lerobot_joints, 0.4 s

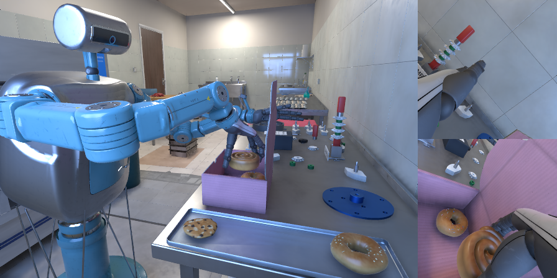R joints 105 23 -82 91 70 -64 32, 614 -9 131, 1 1 -100, 78 63 2, 96, tips 15 -12 123, 21 103 125, 4 99 126. L joints 53 36 -15 84 71 -29 67, 744 275 215, 51 -86 2, -86 -50 7, 30, tips 56 -104 74, 27 -144 97, 4 -153 102. Torso joints 157. Base. Camera 666 -702 380, -21 94 -26, 98 21 -2
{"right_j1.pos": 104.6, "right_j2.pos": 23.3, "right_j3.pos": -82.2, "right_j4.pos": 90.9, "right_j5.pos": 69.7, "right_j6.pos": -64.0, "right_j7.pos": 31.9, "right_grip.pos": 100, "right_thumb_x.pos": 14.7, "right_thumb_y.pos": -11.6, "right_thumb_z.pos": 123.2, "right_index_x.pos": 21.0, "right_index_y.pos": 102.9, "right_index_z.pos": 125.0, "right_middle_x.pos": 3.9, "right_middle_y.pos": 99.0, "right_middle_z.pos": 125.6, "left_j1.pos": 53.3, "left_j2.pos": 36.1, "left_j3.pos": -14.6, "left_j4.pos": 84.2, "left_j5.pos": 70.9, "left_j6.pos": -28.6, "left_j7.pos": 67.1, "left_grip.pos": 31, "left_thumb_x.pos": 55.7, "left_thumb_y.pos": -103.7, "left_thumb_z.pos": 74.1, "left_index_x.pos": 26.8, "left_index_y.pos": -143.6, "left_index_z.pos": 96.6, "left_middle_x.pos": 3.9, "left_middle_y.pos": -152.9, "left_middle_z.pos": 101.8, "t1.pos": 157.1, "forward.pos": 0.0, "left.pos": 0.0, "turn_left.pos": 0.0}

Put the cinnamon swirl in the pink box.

{"right_j1.pos": 96.6, "right_j2.pos": 21.6, "right_j3.pos": -86.9, "right_j4.pos": 87.9, "right_j5.pos": 61.6, "right_j6.pos": -55.7, "right_j7.pos": 32.5, "right_grip.pos": 86, "right_thumb_x.pos": 14.8, "right_thumb_y.pos": -3.8, "right_thumb_z.pos": 125.5, "right_index_x.pos": 20.9, "right_index_y.pos": 98.7, "right_index_z.pos": 126.2, "right_middle_x.pos": 4.0, "right_middle_y.pos": 94.6, "right_middle_z.pos": 125.9, "left_j1.pos": 53.2, "left_j2.pos": 36.1, "left_j3.pos": -14.6, "left_j4.pos": 84.1, "left_j5.pos": 71.1, "left_j6.pos": -28.6, "left_j7.pos": 66.9, "left_grip.pos": 31, "left_thumb_x.pos": 55.6, "left_thumb_y.pos": -103.7, "left_thumb_z.pos": 74.1, "left_index_x.pos": 26.8, "left_index_y.pos": -143.6, "left_index_z.pos": 96.7, "left_middle_x.pos": 3.9, "left_middle_y.pos": -152.9, "left_middle_z.pos": 101.8, "t1.pos": 157.6, "forward.pos": 0.1, "left.pos": 0.1, "turn_left.pos": 0.0}
